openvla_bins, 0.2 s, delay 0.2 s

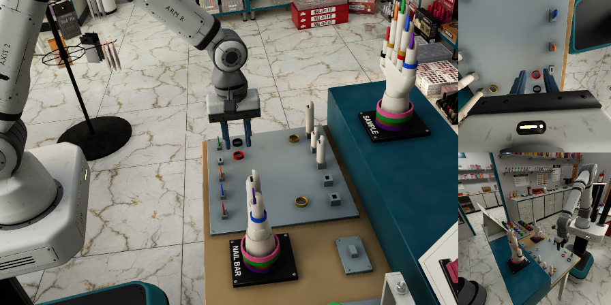R 20 -24 995, 11 80 60, -99 12 2, 36. Camera 649, -12 -79 -60

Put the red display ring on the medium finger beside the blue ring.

129 131 136 128 128 128 83
